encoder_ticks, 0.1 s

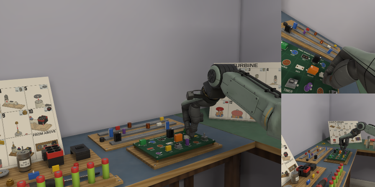R joints 40 -4 111 3 -64 -2, 475 -296 805, 11 -5 -99, 78 -62 12, 0, tips 19 46 149, 23 60 150, 8 52 87, -13 49 78. Torso joints 645. Base. Camera 130 513 1104, 56 -81 -18, -83 -56 -4
2508,2002,3314,2083,1325,2029,0,19,46,149,23,60,150,8,52,87,-13,49,78,645,0,0,2048

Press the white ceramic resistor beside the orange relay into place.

2504,2005,3295,2075,1320,2031,0,19,52,148,23,59,150,8,52,83,-13,49,75,644,0,0,2048
